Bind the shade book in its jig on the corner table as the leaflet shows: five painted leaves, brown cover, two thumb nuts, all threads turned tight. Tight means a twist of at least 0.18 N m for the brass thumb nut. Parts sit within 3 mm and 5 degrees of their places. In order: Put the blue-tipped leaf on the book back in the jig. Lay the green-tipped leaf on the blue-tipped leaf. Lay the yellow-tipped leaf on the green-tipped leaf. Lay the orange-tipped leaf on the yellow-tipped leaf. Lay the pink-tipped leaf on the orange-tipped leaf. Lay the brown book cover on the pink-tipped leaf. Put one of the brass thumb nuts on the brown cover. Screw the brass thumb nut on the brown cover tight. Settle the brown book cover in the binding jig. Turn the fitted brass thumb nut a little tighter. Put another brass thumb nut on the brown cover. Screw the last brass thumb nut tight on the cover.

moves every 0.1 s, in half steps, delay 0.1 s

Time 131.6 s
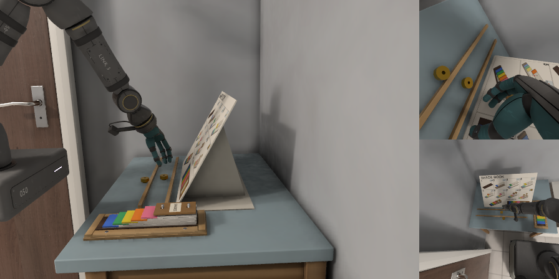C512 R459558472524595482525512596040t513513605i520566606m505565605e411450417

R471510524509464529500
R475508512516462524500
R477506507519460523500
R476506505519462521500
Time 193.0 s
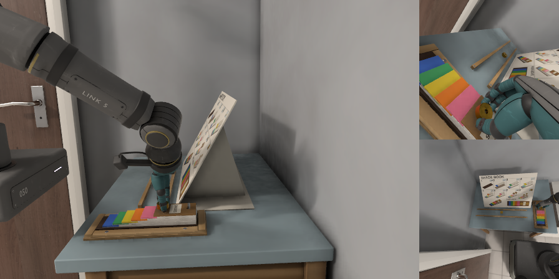C512 R471564404500600500491500600017t511526603i519556604m505554604e413475359

hold
R499502503502502499500
R499502503502516499500
R499502503500530500500
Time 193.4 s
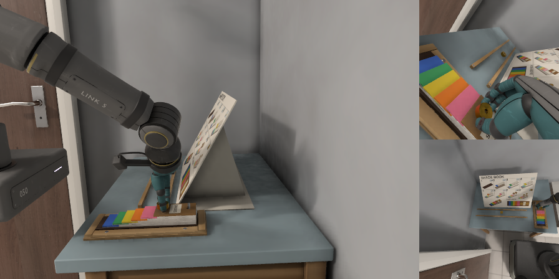C512 R471564404500600500493500600017t511526603i520556604m505554604e413475358

R499502503500542500500
R499502503501544502500
R500502500501532502500
R501502502500518500500
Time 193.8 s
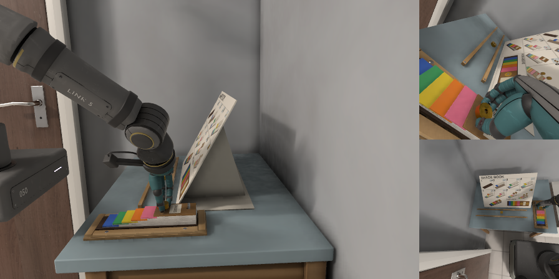C512 R471564404500600500516500599017t511526603i520556604m505554604e409472358

R501502502500506500500
Rt506522491i499492498
hold
R499502503500502500500
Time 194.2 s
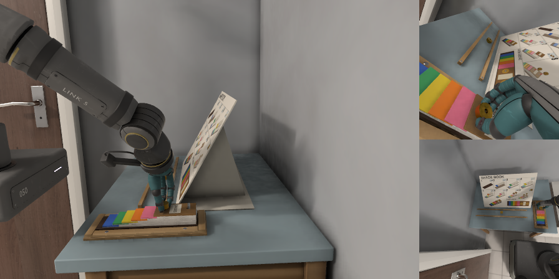C512 R471564404500600500519500598017t512526603i520556604m505554604e409471358

R499502503500516500500
R499502503500530500500
R501502502500542500500
R501502502500544500500
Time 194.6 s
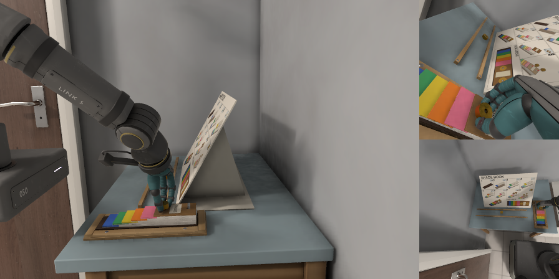C512 R471564404500600500531500595017t512526603i520556604m505554604e407469358

R501502502500534500500
hold
hold
hold
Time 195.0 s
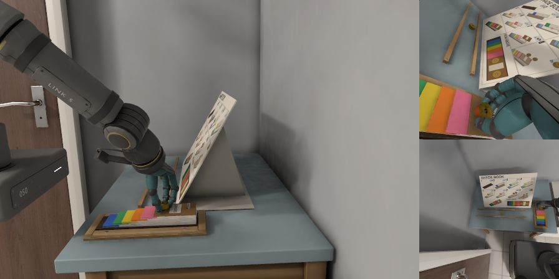C512 R471564404500600500545500589017t512526603i520556604m505554604e405467359

R501502502500522500500t506522491
R501502502500542500500
R501502502500542500500
hold
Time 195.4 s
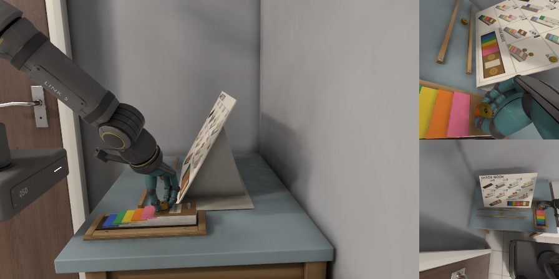C512 R471564404500600500559500581017t513526603i520556605m505553604e404464360

hold
hold
hold
R501502502500494500500t503512496i499496499m500496498
R501502504500484500500t499500500i500499500m500499500
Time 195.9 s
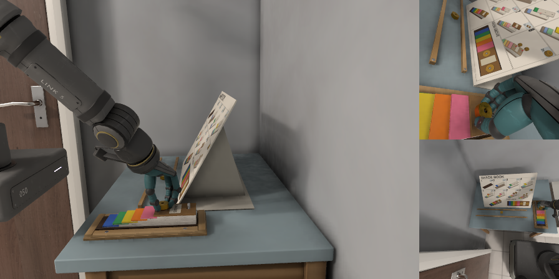C512 R471564404500600500562500578017t513526603i520556605m505553604e404464360

R501500504500456500500t500499500i500501500m500501500
R500498504500430500500t500499500i500502500m500502500
R499496503500408500500t500499500i500503500m500503500
R500494500500400500500t500499500i500503500m500503500
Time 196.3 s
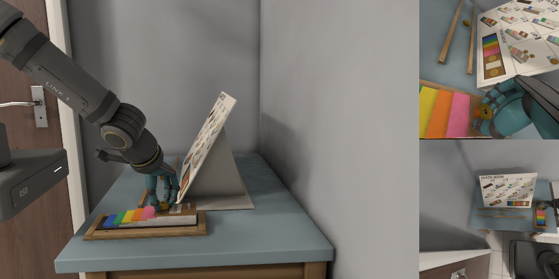C512 R470564404500600500540500592022t514522604i520558605m505555604e407469358

R502494499500398500500t499497500m500503500
R501494497500404500500i500501500
R500496500500430500500t499498499i500499500
Rt500498500i500500501m500502500
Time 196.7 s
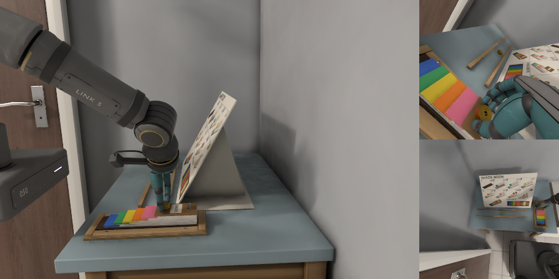C512 R470563404500600500484500599027t513520604i520560605m505558604e414477359

Rt500498500
Ri500501500m500502501
Ri500501500
Rt500499501
R502500499i500501500m501501500
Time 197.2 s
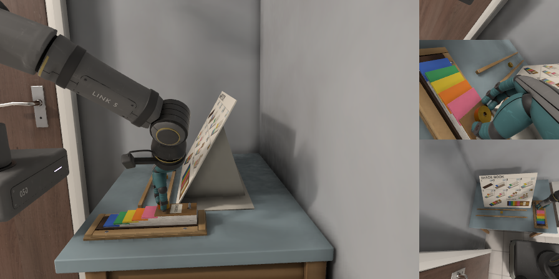C512 R470563404500600500474500597032t513517604i520561605m505561605e415478360

R504500500
hold
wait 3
Rt500506500i500495500m500495500
hold
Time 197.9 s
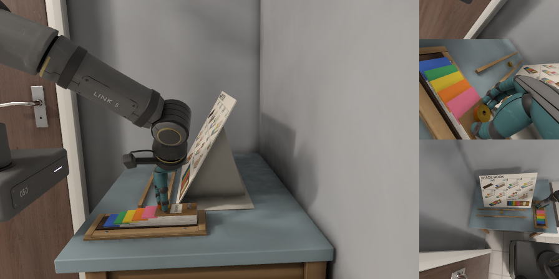C512 R471563404500600500474500597032t513517605i520561605m506562605e416478360

hold
Rt500505500i500495500m500495500
Rt499500500i500495500m500495500
Ri500499500
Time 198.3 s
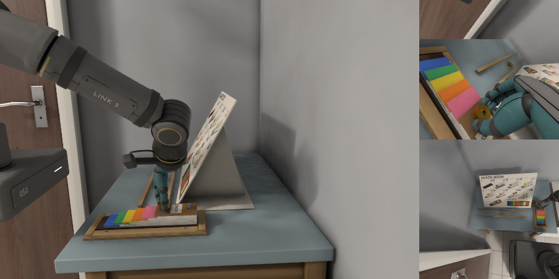C512 R471563404500600500474500597021t513522605i520556605m506556605e416478360

Rt500507498i499498499m499498499
Rt502518495i499494498m499495498
Rt503527490i498489496m499491495
Rt503527490i499488496m500489495
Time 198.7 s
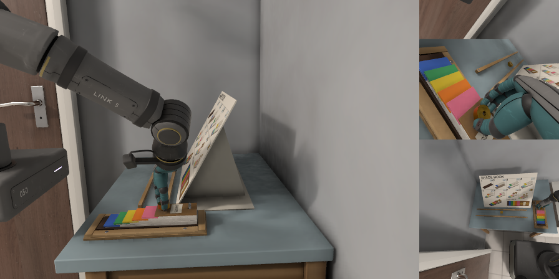C512 R471563404500600500474500597018t513524604i520555605m505555605e416478360

R500500500500512500500i498487496m500488495
R500500500500534500500
R500500500500556500500
R500500500500568500500
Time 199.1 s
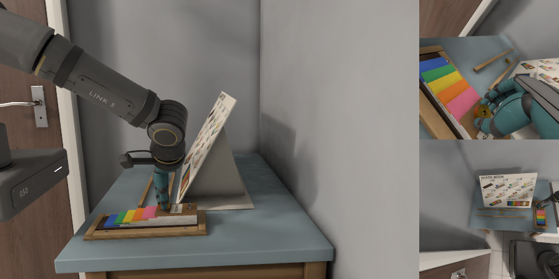C512 R471563404500600500488500599017t511524604i520554605m506554605e413476359

R502500499500560500500
R500500500500538500500t506522492i498489497m499490496
Rt507518494i499492498m499492497
Rt509520493i498491497m499491496
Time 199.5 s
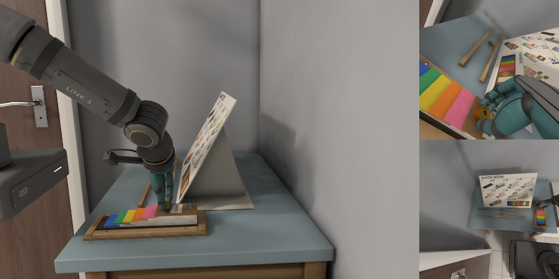C512 R471563404500600500515500599016t508525604i520554605m505554605e409472358

Rt510523491i498489496m499490495
Rt510525490i497488496m499489495
R500498500500510500500
R500498500500528500500t511525490
R500500500500536500500
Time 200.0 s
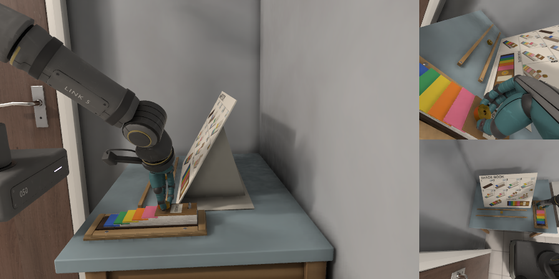C512 R471563404500600500520500598016t508526604i520554605m504554604e408471358

hold
R500500500
R500500500500504500500t513525490i498487495
hold
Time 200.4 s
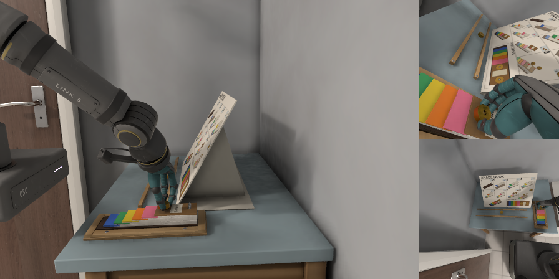C512 R471563404500600500531500595015t507526604i520553605m504554604e407469358

hold
R500500500500496500500t508513496i499494498m500494498
R500498500500486500500t500501500i499500500m500500501
R500498500500460500500t500499500i500501500m500501500
R501498502500436500500t500499500i499502500m500502500
R503498501500418500500t501499499i500502500m500502499
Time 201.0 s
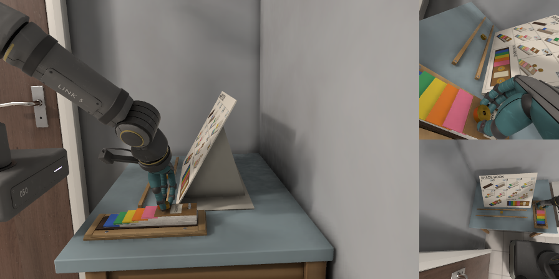C512 R471563404500600500519500598019t507523604i520555605m504555605e409472358

R502498499500416500500t500498500i500503500m500503500
R502498499498438501500t503493500i500506500m500506500
Rt504493501i500506500
Rt504495500i500503500m501504500
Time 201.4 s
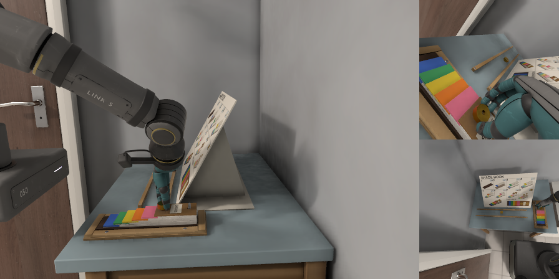C512 R471563404500600500476500597027t508519604i520560605m504559605e416478360

R500500500500498500500t503499500
hold
hold
R498498501
R497498503
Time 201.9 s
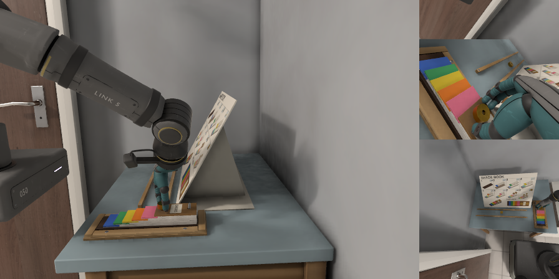C512 R471563404500600500473500596032t512517604i520561605m505562605e416478360

hold
hold
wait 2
Rt501505500i500495500m500496500
hold
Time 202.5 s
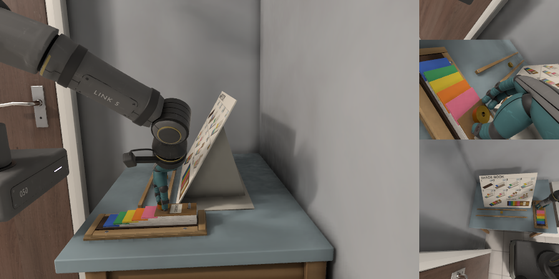C512 R471563405500600500473500596032t512517604i520561605m505562605e416477360

Ri500495500m500496500
Rt500504500i500495500m500496500
Rt500498500i500495500m500496500
R500500500i500495500m500496500
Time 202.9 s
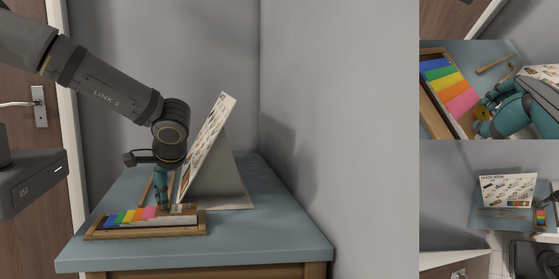C512 R471563405500600500473500596022t513521604i520555605m505556605e416477360

Ri500499500m500496500
Rm500496500
Rm500498500
Rt501510498i499494498m500497498
Rt502518496i498490497m500494497
Rt501512498i499493498m500496498
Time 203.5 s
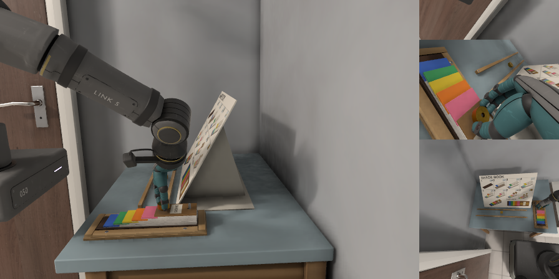C512 R471563405500600500473500596020t513520604i520552605m505553605e416477360

R500500500500512500500t501513497i499493498m500494498
R500502500500536500500t501515496i499491497m499493497
R500502500500556500500t501517495e467480480
R502502499500568500500t502518495i498490497m499492497
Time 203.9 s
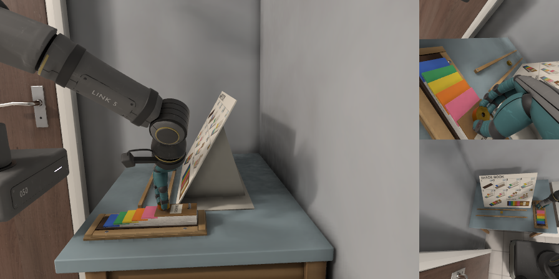C512 R471563405500600500484500599018t512521604i521551605m505552604e413475359

R502500499500558500500t504519495m500491497
R502500499500538500500t506517495m500492497
Rt507517495
Rt508520494i497489496m500491496
